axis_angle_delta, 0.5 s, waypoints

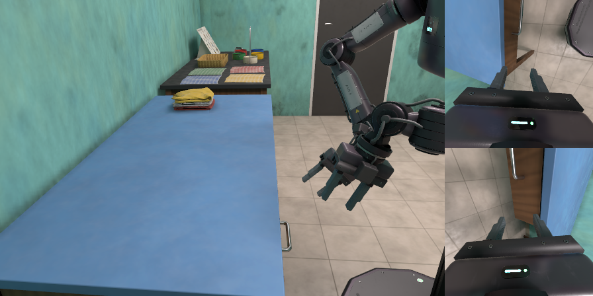R 376 -65 748, 71 -1 -70, 70 0 71, 60. L 365 200 870, 40 -1 -92, -92 1 -40, 50. Base. Camera 534 850 1285, 12 -91 -41, -99 -11 -4

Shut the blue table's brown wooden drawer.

done
